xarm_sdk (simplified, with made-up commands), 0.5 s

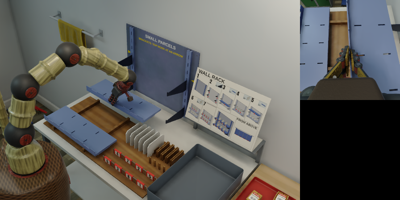R 565 325 182, -20 50 -84, 91 41 2, 4. Camera 92 -1260 1425, 33 73 -60, 91 -41 1
arm.set_servo_cartesian([565.4, 325.1, 182.3, 178.6, -32.5, 114.8])
arm.set_gripper_position(23)

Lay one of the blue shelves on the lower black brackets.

arm.set_servo_cartesian([674.3, 298.1, 183.4, 174.8, -31.9, 115.8])
arm.set_gripper_position(0)
